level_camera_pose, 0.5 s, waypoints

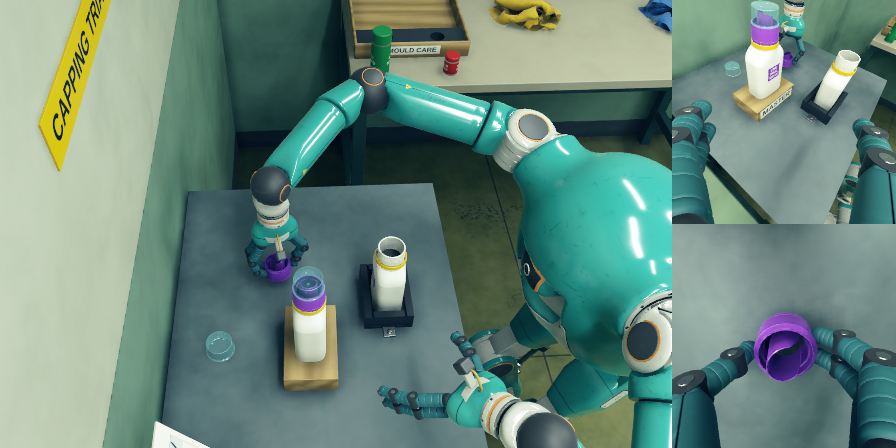R -108 1102 818, 0 100 -1, -96 0 -28, 49, tips 0 -33 145, 12 33 146, -12 33 146. L 146 913 481, -54 49 69, 76 -7 64, 126, tips 0 75 145, 12 -74 147, -12 -74 147. Camera 1939, 1 76 64, 100 -1 0
R473775454500600499404500472049t500500500i500500500m500500500 L537728370446549569576493564126t500500500i500500500m500500500

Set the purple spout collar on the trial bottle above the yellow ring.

R487754450501600499416500446034t500519495i500484496m500483496
